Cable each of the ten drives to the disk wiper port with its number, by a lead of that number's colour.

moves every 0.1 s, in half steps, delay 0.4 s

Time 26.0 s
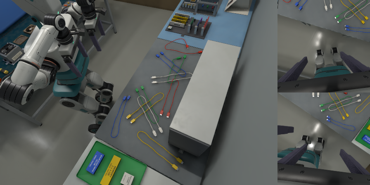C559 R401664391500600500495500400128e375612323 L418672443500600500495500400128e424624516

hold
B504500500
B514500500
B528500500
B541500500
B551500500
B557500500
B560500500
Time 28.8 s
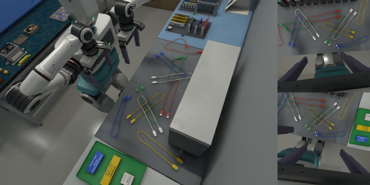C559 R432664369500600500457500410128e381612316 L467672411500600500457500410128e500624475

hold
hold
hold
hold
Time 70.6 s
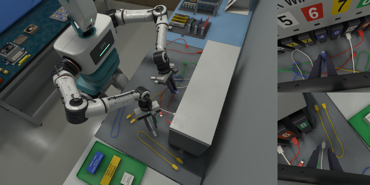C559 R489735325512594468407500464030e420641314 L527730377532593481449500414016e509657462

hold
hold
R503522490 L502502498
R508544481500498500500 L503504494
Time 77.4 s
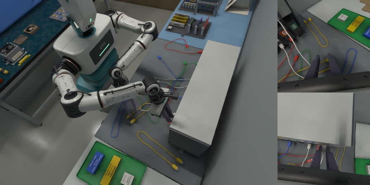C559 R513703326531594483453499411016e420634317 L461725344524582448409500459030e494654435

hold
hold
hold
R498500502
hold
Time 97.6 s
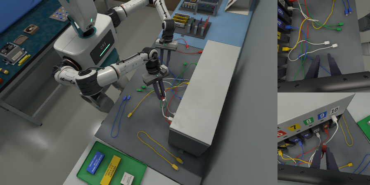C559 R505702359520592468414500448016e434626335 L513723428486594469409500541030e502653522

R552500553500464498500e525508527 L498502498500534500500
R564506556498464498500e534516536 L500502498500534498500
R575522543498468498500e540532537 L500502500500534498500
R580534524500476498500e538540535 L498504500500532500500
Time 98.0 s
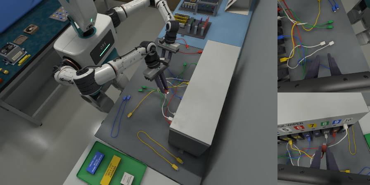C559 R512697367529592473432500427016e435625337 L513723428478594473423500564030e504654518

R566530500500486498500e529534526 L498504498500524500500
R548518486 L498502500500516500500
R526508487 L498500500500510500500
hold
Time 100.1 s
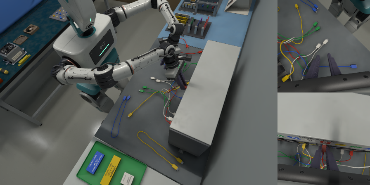C559 R537704372536591480454499411016e447637350 L512723428471594482449500586030e507655511

R517500490499500494500
R509500495500500496500
R504500499
R500500500500500498500
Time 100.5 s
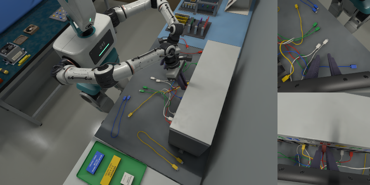C559 R537704372536591480454499411016e448638350 L512723428471594482449500586030e507655511

hold
hold
R500500500500500500514
hold
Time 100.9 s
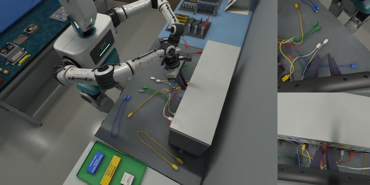C559 R537704372537591480454500411016e447637349 L512724428471594482449500586030e507655511

hold
hold
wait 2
R493490505
R478470511e487472494
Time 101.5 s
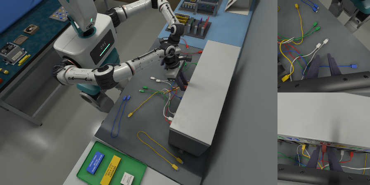C559 R537704372537591480454500411030e447637349 L512724428471594482449500586030e507655511

R453464522500496500500e474458481 L500486500
R425472535500492500500e466458468 L500460500
R408492541500488500500e461464459 L493446495500506500500
R403510538500484498500e459474455 L475444487500520500500
R403524534500480498500e461484455 L466460482500530500500
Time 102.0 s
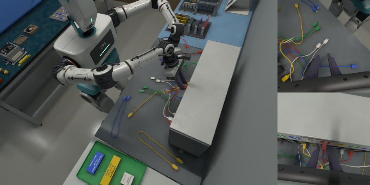C559 R534699374537591480454500411030e444632346 L512724428470594483449500586030e507654511

R403532532500474500500e465492457 L468484482502534500500
R403534532500472500500e466496462 L472502484500536500500
R403534532500474500500e470498468 L476508485500536500500e510496465
R403534532500478500500e479498477 L479512489500536500500e508496465
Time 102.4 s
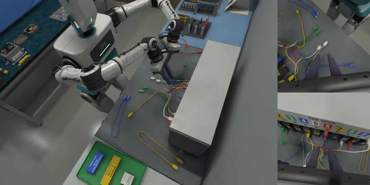C559 R514699382541590484464500407030e435626337 L509712426469594485458501591030e508650507

R403536532500482500500e488498486 L483514490500536500500
R420536526500488500500e497502496 L485518492500536500500
R447536520500492502500 L485520492500536500500
R472528513 L485522494500536500500
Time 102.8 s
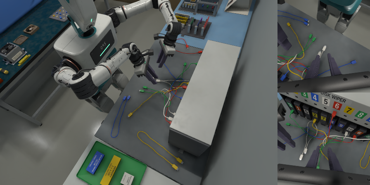C559 R492706389545589492483500401030e429625330 L503712423467594495484500599030e510649499

R489512505 L487528494500534500500
L489542495500532500500
R500500500 L486562496500530500500
L490568499500520500500e503524478
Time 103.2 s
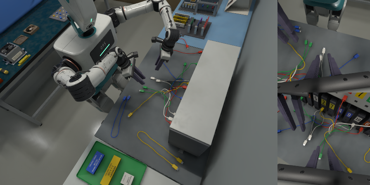C559 R477714394545589496491500400030e429626330 L499716421466594504512500599030e511651492

L494560499500508500500
L498540500
L498518502
L500504502
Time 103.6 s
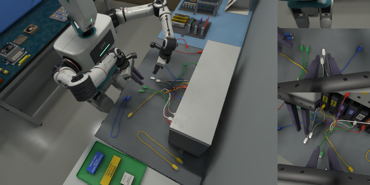C559 R477715395545589496491500400030e429626330 L496728420468594513536500593030e512656486

L500500500
hold
L496512500
L488534503
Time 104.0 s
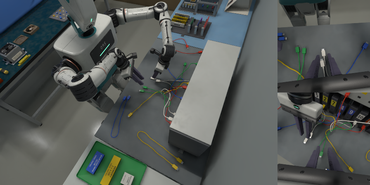C559 R477715395545589496491500400030e429626330 L496735420468594513537500593030e512659486

L485544504
L490536503
L496526501
L498518502
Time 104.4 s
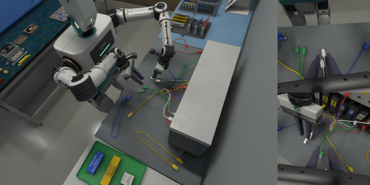C559 R477715395545589496491500400030e429626330 L494738420468594513537500593030e512661486

L500512500
L500506498
hold
L500500500
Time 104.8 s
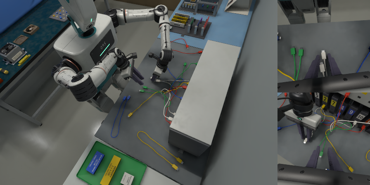C559 R477715395545589496491500400030e429626330 L493745421468594513537500593030e512664485

L500500500500500500470
hold
hold
hold
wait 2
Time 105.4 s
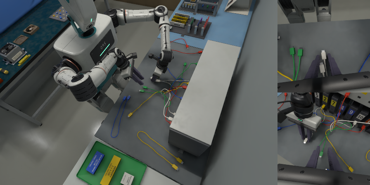C559 R477715395545589496491500400030e429626330 L493746421468594513537500593030e512665485

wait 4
L500500502
hold
hold
hold
R502502500500490500500 L502474498500494500500e501480508
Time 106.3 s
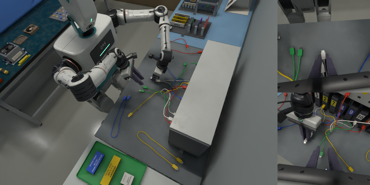C559 R477715395545589496491500400030e429626330 L493746421468594513537500593016e512665485

R502506500500482500500 L506444497500486500500
R500508498500474498500 L511424495500476500500
R502508498500468498500 L513418496500466500500
R502510498500464500500e476510469 L512424497500464502500
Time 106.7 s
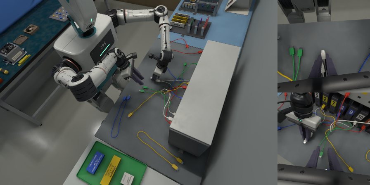C559 R477715395545589496492500400030e429626330 L493745421468594513536500593016e512665486

R500508500500464500500 L514434498500464502500
R500506500500464500500 L521446496502464500500
R500506500500464500500 L525456497502464500500
R500506500500466500500 L527464497500464502500e495482522
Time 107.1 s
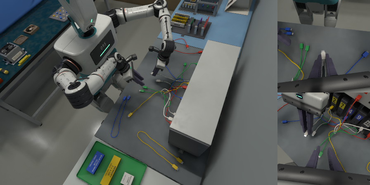C559 R477717394545589508518500402030e424629323 L496726420466594504513500599016e511656492

R500506500500466500500 L528470499500462502500e493480525
R500504500500464500500 L530474500500462500500
R500504500500464500500 L529476497500464500500
R502502500500464500500 L529478497500464500500
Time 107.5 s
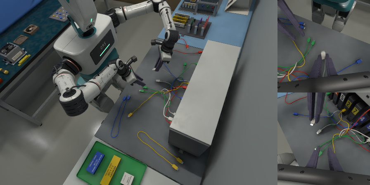C559 R477718394542589518541500409030e420632318 L500717419466594496488500599016e511652496

R500504500500464500500 L528482499500464500500
R500504500500464500500e495514491 L526482499500464500500
R500504500500464500500 L526482499500464500500
R500504500500464500500 L526484499500464500500
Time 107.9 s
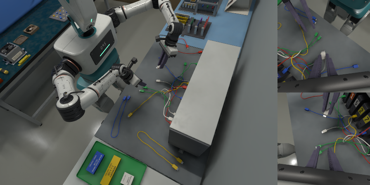C559 R477719394534589530567500425030e416636314 L507710419468594485457500590016e509649502

R500504498498464500500 L526484499500464500500
R500504500498464500500 L526486499500464500500
R498504500500464500500 L526486499500464500500e492488517
R500504500500466500500 L524488499500464500500e492486515
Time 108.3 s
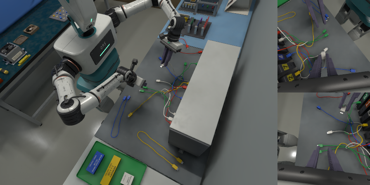C559 R477720394524589539584501446030e415640312 L513707419473594477433500575016e508647506

R500504500500466498500 L524486499500464500500
R500504500500464500500 L526488499500464500500
R500504500500464500500e521512511 L526490499500464500500
R500504500500464500500 L526490499500464500500
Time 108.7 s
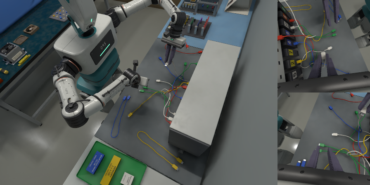C559 R477721394513589543596500471030e418645312 L519703419481594470415500553016e506645509

R500504500500464500500 L526490499498464500500
R500504500500466500500 L528490499500464500500
R500504500500466498500 L528490499500464500500
R500502500500464498500 L529492497500462498500
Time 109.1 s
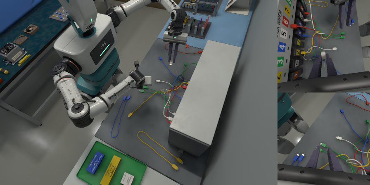C559 R477721394502589545600500495030e421648313 L524701418489594466405499531016e505644511

R500504500500464500500 L530494500500462498500e496486500
R500504500500466500500e527502524 L530494500500464500500e496484498
R500504500498466500500 L532496498500464500500
R500504500498464500500 L532500498500464500500
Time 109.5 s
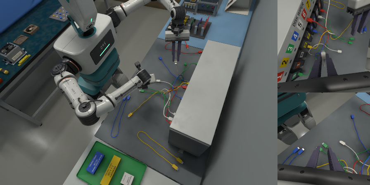C559 R477722394488589544597500526030e427653317 L531699418500593464400500499016e504643512

R500504500500464500500 L532506498498464500500
R500506500500466500500 L533514496498464500500
R500506500500466500500 L529524497500464500500
R500504500500464500500 L523532497500464500500
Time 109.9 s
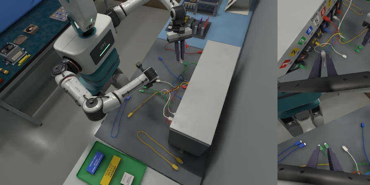C559 R477723394477589539586500551030e434654323 L538698418510593466404500471016e504640511

R500504500500464500500e523498529 L519538494500464498500e504494482
R500506500500466498500 L515546496500462498500
R500508500500466498500 L511550495500462500500
R498510500500466500500 L511562495500464500500
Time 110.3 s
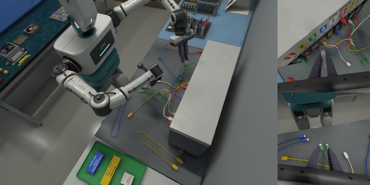C559 R477724394468589533572500570030e438656327 L544702417518593469414499449016e505640509

R500510500500466500500 L515572494498464500500
R500514500498466500500 L517584492498464500500
R498522500498470500500 L517588490500468500500e513524457
R498536500500482500500e508512515 L524568489500480500500
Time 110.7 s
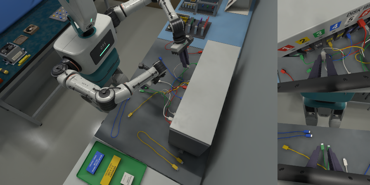C559 R477725394461589523550500587030e443656334 L547713416527593475432500426016e506640505

R496542500e503514504 L526538485
R498528502 L517516490
hold
hold
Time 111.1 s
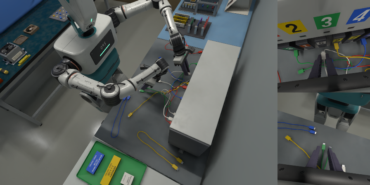C559 R477730394456589513528500596030e447659340 L551731414532593483453500412016e510646496

hold
R490522501500502500495 L504502497500500498500
R481544504 L509502495498500498500
R485544504 L509502493
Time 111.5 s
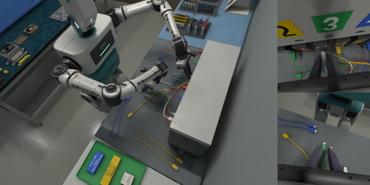C559 R476734395456589512527500596030e447661341 L554734412532593483454499411016e511648492

R494530503 L509500495
R496520501 L511500493
R498514500 L517500492498500498500
R500510500 L522500489499500496500
